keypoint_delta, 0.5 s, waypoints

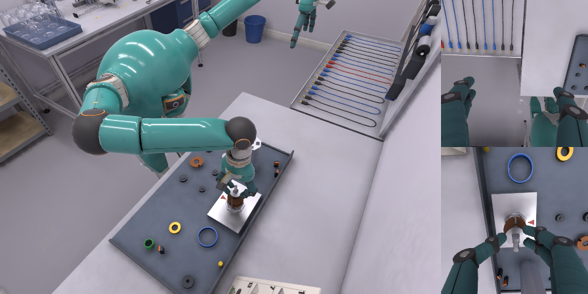R 31 620 370, -1 100 -1, -84 0 54, 26, tips 0 -21 145, 12 21 146, -12 22 146. L 287 427 906, 0 100 0, -55 0 -83, 126, tips 0 75 145, 12 -74 147, -12 -74 147. Base. Camera 728, -2 76 65, 100 2 0

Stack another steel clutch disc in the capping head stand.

R500517500487499508513499492t500509497i500491497m500493498 L500500500 B500500500
